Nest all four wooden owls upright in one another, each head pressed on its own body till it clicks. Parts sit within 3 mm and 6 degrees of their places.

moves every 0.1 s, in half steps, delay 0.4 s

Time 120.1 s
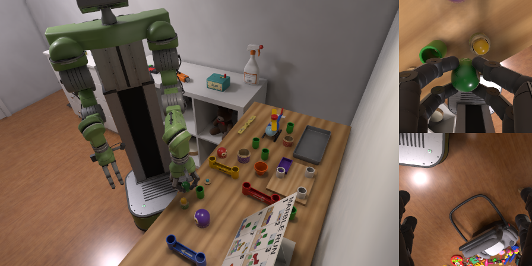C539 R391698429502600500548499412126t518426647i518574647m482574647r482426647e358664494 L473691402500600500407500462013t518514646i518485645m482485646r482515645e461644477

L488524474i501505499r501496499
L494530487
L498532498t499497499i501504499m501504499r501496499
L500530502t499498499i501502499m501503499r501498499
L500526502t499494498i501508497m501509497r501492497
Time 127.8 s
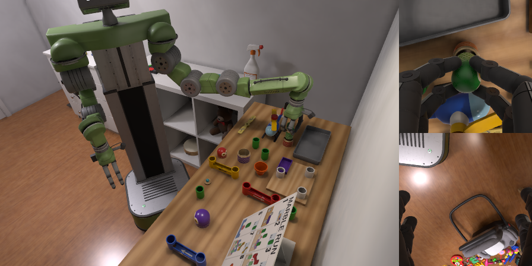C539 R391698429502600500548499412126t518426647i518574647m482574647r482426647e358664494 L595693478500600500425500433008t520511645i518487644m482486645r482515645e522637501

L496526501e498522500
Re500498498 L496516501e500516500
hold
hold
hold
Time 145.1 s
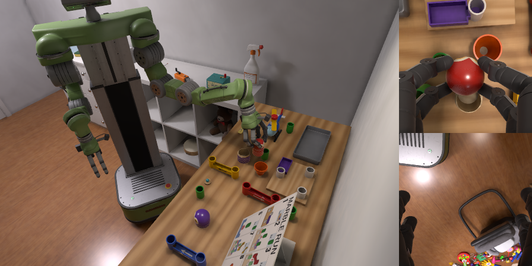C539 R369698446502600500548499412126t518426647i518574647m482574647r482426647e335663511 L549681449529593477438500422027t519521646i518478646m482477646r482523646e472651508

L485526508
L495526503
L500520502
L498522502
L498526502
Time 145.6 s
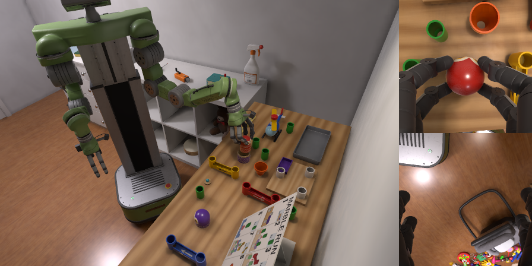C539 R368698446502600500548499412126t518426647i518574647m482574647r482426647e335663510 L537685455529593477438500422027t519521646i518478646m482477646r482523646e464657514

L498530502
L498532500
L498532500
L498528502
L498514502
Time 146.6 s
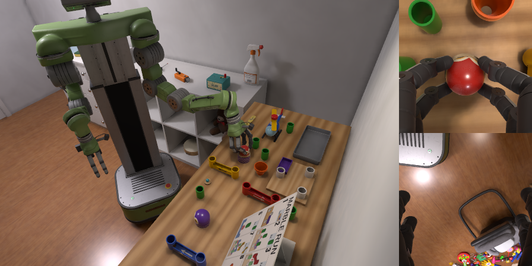C539 R368698446502600500548499412126t518426647i518574647m482574647r482426647e335663510 L538697455529593477438500422027t519521646i518478646m482477646r482523646e462663515

Lt500501500i500499500m500499500r500501500
Lt500501500i500499500m500499500r500501500
Lt500502500i500499500m500498500r500501500
Lt500502500i500498500m500498500r500502500
Lt500506500i500494500m500494500r500506500
Lt499507500i500493500m500494500r500507500
Li500495500m500496500r500505500
Lr500502500
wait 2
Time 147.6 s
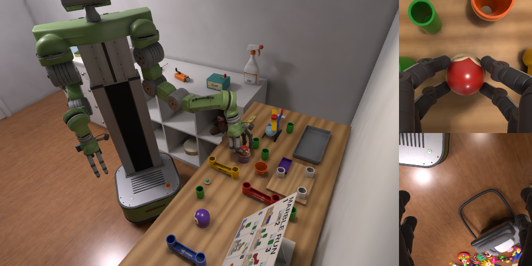C539 R368698446502600500548499412126t518426647i518574647m482574647r482426647e335663510 L538697455529593477438500422039t519527646i518472646m482471646r482528646e462663515

L498482502
L496462497
L488444484500504498500
L477438466498506498500t500504500i500496500m500497500r500503500
L462456444498508498500t500508500i500492500m500492500r500508500
L449480424498512500500
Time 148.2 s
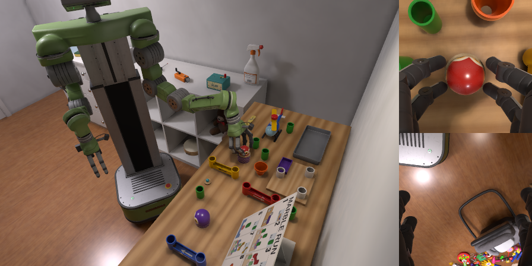C539 R368698446502600500548499412126t518426647i518574647m482574647r482426647e335663510 L537694455529593477438500422046t518531646i518469646m482469646r482531646e462661515

Re500498500 L444496413498514498500e489502464
L442500413496514497500
L442500413496512497500
L442498415496512497500
L442498415496514497500
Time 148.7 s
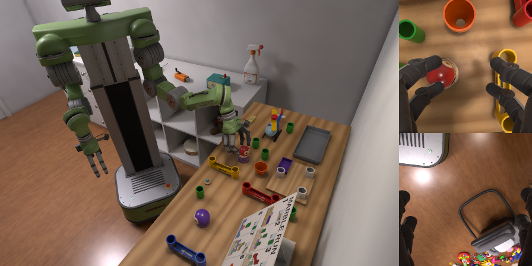C539 R368698446502600500548499412126t518426647i518574647m482574647r482426647e335663510 L529685442528592474432500427060t518538646i518462646m482462646r482538646e461657508

L444500415496514497500
L444498413494514497500
L444500413494514499500
L444500415496514499500
L444498415496512497500
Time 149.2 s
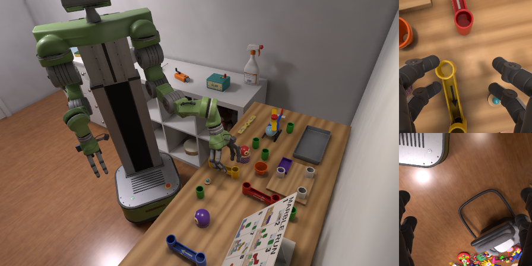C539 R368698446502600500548499412126t518426647i518574647m482574647r482426647e335663511 L513686416527591468423500436062t518539646i518461646m482461646r482539646e457655498

L442498415496512497500
L444502415494514497500
L449514422496512497500
L457526433496508497500
L469530453
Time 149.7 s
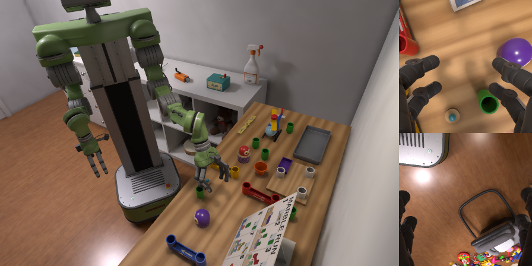C539 R368698445502600500548499412126t518426647i518574647m482574647r482426647e335663511 L500686395525590464417500444062t518539646i518461646m482461646r482539646e454650485

L482528473498502500500
L493516491
hold
hold
hold
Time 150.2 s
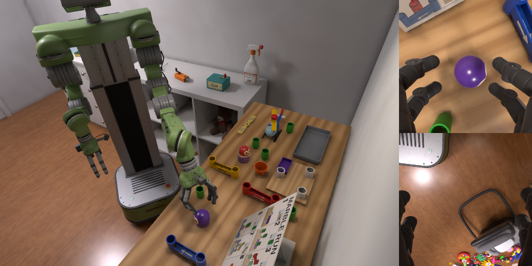C539 R368698445502600500548499412126t518426647i518574647m482574647r482426647e335663511 L488692378523589460413501450062t518539646i518461646m482461646r482539646e450646476

hold
hold
hold
L501498504
hold
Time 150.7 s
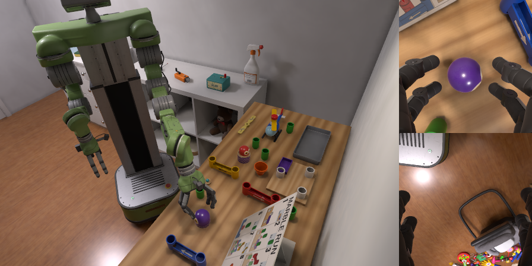C539 R368698445502600500548499412126t518426647i518574647m482574647r482426647e335663511 L488693377523589460413500451062t518539646i518461646m482461646r482539646e450646476

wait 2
L498514500
L498530500
L498540502
L499542504
L500540502
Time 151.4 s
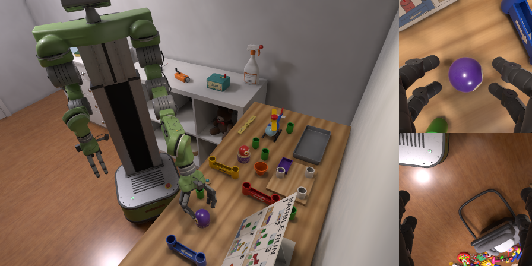C539 R368698446502600500548499412126t518426647i518574647m482574647r482426647e335663511 L488693377523589460413500451062t518539646i518461646m482461646r482539646e450647476

L500532502
L500516502
L497506504
hold
Lt500497500i500503500m500503500r500497500
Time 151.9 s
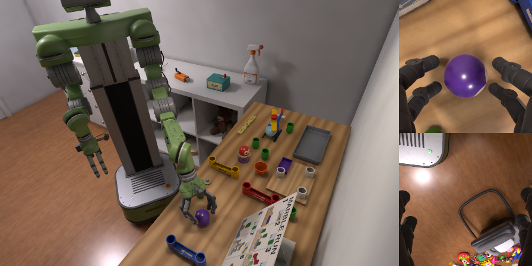C539 R368698445502600500548499412126t518426647i518574647m482574647r482426647e335663511 L488704377523589460413500451062t518539646i518461646m482461646r482539646e450650476

Lt500495500i500505500m500505500r500495500
hold
Lt500496500i500505500m500505500r500495500
Lt500496500i500505500m500505500r500495500
Li500505500m500505500r500495500
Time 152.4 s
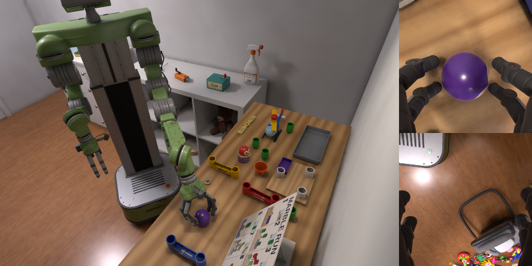C539 R368698446502600500548499412126t518426647i518574647m482574647r482426647e335663511 L488705377523589460413500451057t518537646i518463646m482463646r482537646e450651476

Lt500489498i500517496m500517496r500483496
Lt500485496i500523493m500524493r500476493
Lt500487497i500520494m500521494r500478494
Lt500490498i500515496m500516496r500482496
Lt500493498i500512497m500513497r500485496
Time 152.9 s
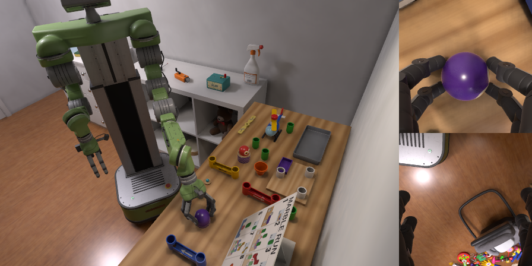C539 R368698445502600500548499412126t518426647i518574647m482574647r482426647e335663511 L488705377523589460413500451045t518531646i518470646m482469646r482532646e450651476

Lt500494499i500510498m500511498r500487498
Lt500495499i500508498m500509498r500489498
L500496502t500496499i500507499m500508499r500490498
L500484502502500502500
L500464500504500503500
L500436500504500503500
L499416504
Re500498498 L506402515500498500500e504474501
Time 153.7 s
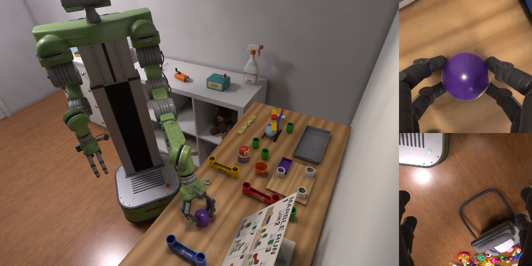C539 R368698445502600500548499412126t518426647i518574647m482574647r482426647e335663511 L488704377522589461413500451044t519530646i518470646m482469646r482532646e450650476

L512406530500496500500
L526434558500494500500
L538468586500492500500
L546494602502490500500
L547500604502488500500
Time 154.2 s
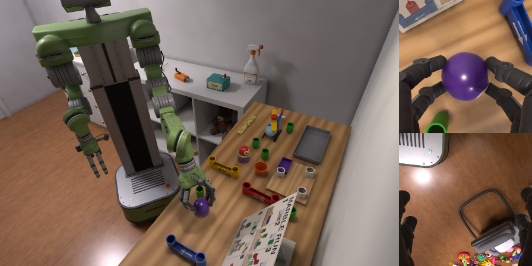C539 R368698446502600500548499412126t518426647i518574647m482574647r482426647e335663511 L489684380522590462414500450044t519530646i518470646m482469646r482532646e451643476

L547502604502488500500
L545502604502488500500
L545502604502488500500
L545502604502488500500
L545502604502490500500
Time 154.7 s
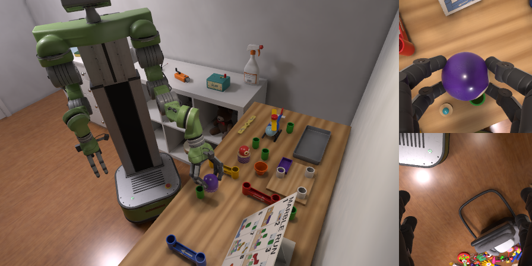C539 R368698446502600500548499412126t518426647i518574647m482574647r482426647e335663511 L500680404526589463418500442044t519530646i518470646m482469646r482532646e453651492

L546502602502490500500
L545504604500488500500
L545504604500488500500
L542502597502488500500
L539500589502490500500
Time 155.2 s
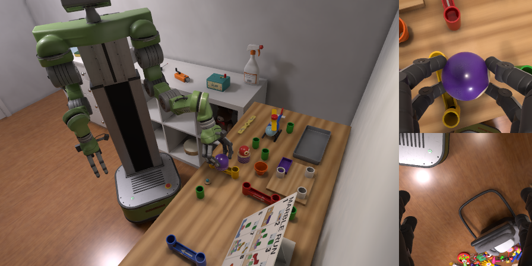C539 R368698446502600500548499412126t518426647i518574647m482574647r482426647e335663511 L513680432529590466425500434044t519530646i518470646m482469646r482532646e453657508

L530500569502492500500
L519500547
L509500524
hold
L498498502500498500500
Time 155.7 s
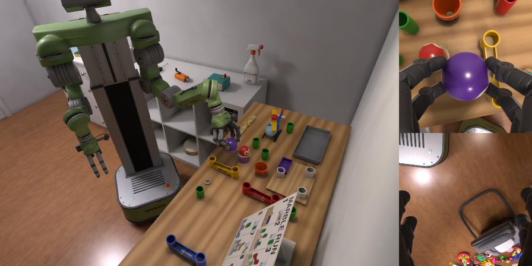C539 R368698446502600500548499412126t518426647i518574647m482574647r482426647e335663511 L523681453531590469430500428044t519530646i518470646m482469646r482532646e453660520

hold
hold
hold
hold
L516498500
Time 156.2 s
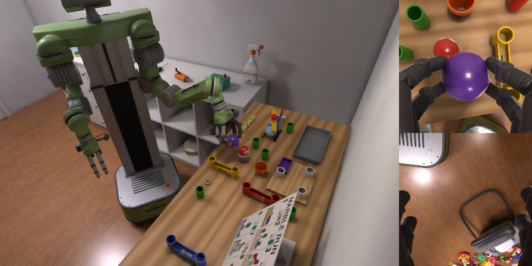C539 R368698446502600500548499412126t518426647i518574647m482574647r482426647e335663511 L524681456532590469431500427044t519530646i518470646m482469646r482532646e453660521

L535500499
L553500500
L559504501
L548514501
L528526500500500498500
L510532501
L500536502i501508498m501509498r501490498
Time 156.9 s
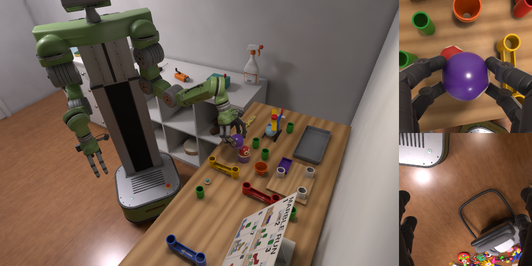C539 R368698445502600500548499412126t518426647i518574647m482574647r482426647e335663511 L532682456531590470431500427044t519530646i518470646m482469646r482532646e459658518

L498538502
L498534502t500493499i501511498m501513497r501486497
L498528502t500486496i501521494m501522493r501476493
L498522502t500482495i501527491m501529490r501470490
L498518502i501526491m501528491r501471490
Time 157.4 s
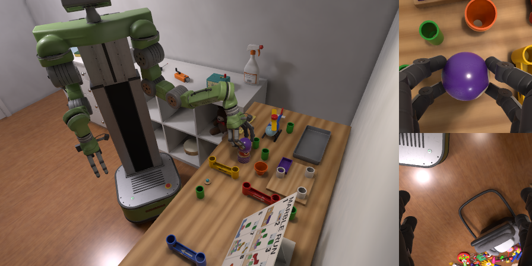C539 R368698446502600500548499412126t518426647i518574647m482574647r482426647e335663511 L538690456532590470431500427044t519530646i518470646m482469646r482532646e460661518

L498518502t499484495i501525492m501526492r501472491
L498522502t499485496i501523493m501524493r501474493
L498528502t499486496i501522493m501523493r501476493
L498528502t499487496i501522493m501523493r501476493
Lt500487496m500522493
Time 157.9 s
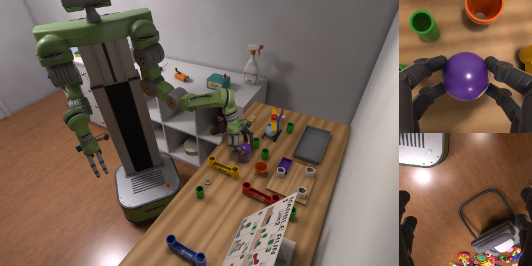C539 R368698446502600500548499412126t518426647i518574647m482574647r482426647e335663511 L538695456532590470431500428042t519529646i518471646m482470646r482531646e459663519

Li500521494m500522494
Lt500485496i500523493m500524493r500475493
L500524502t499484495i500525492m500525492r500473492
L500512500
L500496500
L500482500
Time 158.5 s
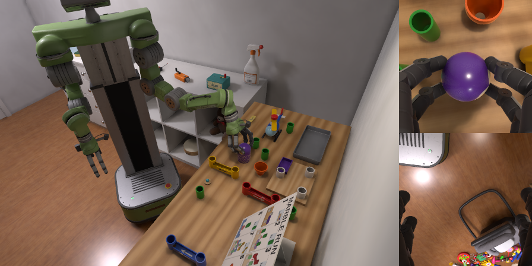C539 R368698446502600499548498412126t518426647i518574647m482574647r482426647e335663511 L538696456533589469431500427042t519529645i518471646m482470645r482531646e459664519

L498472502
L498474502
hold
L498494502
hold
hold
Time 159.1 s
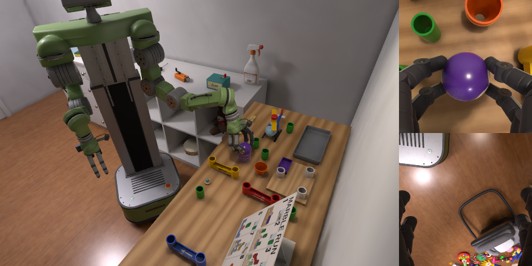C539 R369698445502600500548499412126t518426647i518574647m482574647r482426647e335663511 L538692455532590470431500428042t519529645i518471646m482470645r482531646e460662518

hold
hold
L496498501
hold
hold
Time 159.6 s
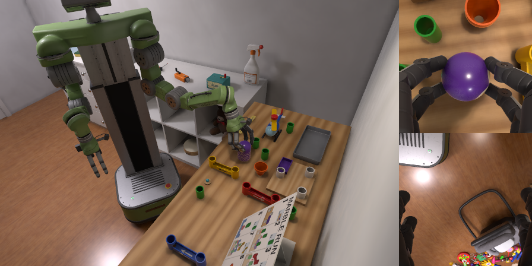C539 R368698446502600500548499412126t518426647i518574647m482574647r482426647e335663511 L538692455532590470431500427042t519529645i518471646m482470645r482531646e460662518

hold
L498504502
L498512502
L498516502
L498516502t500488497i500518495m500519495r500480495
Lt500496499i500506499m500507499r500493499
Lt500501500i500499500m500499500r500501500
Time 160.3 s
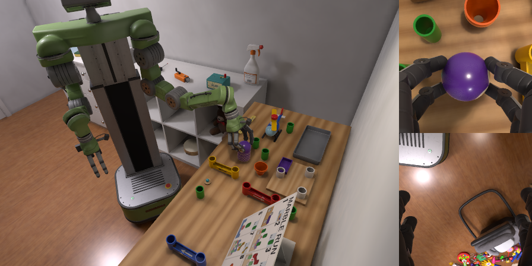C539 R368698446502600500548499412126t518426647i518574647m482574647r482426647e335663511 L537693456532590470431500427042t519529645i518471646m482470645r482531646e459662519

Lt500501500i500499500m500499500r500501500
L500500500t500502500i500499500m500499500r500501500
Lt500502500i500498500m500498500r500502500
Lt500506500i500494500m500495500r500505500
Lt500507500i500492500m500492500r500507500
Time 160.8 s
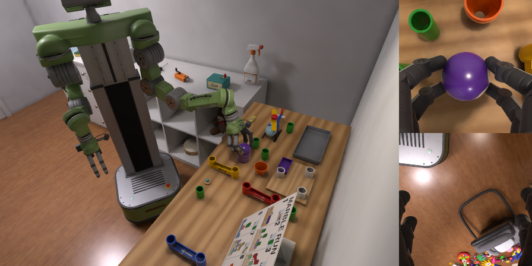C539 R368698446502600500548499412126t518426647i518574647m482574647r482426647e335663511 L537696456532590470431500427046t519531646i518469646m482468646r482533646e459663519

Lt500506500m500494500r500505500
Lt500503501i500497501
L498496502m500499501
L498482502
L498466502
